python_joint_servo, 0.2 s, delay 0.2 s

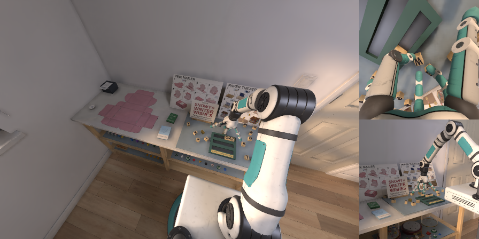R joints -2 41 100 0 39 16, 608 21 54, 0 0 -100, 97 -24 0, 36, tips 0 -27 147, 109 -35 133, 15 21 147, -15 21 146, -113 -36 129. Torso joints 688. Base. Camera 15 210 828, 59 19 -78, 30 -95 0
arm.servo_j([-0.036, 0.716, 1.742, 0.000, 0.680, 0.280])
arm.gripper.move(0.036)
arm.move_thumb(0.000, -0.027, 0.147)
arm.move_index(0.109, -0.035, 0.133)
arm.move_middle(0.015, 0.021, 0.147)
arm.move_ring(-0.015, 0.021, 0.146)
arm.move_little(-0.113, -0.036, 0.129)
torso.move(0.688)
base.move(0.000, 0.000, 0.000)

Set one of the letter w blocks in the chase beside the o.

arm.servo_j([-0.037, 0.751, 1.736, -0.001, 0.651, 0.281])
arm.gripper.move(0.025)
arm.move_thumb(0.000, -0.021, 0.146)
arm.move_index(0.112, -0.036, 0.130)
arm.move_middle(0.012, 0.016, 0.146)
arm.move_ring(-0.012, 0.017, 0.146)
arm.move_little(-0.113, -0.036, 0.130)
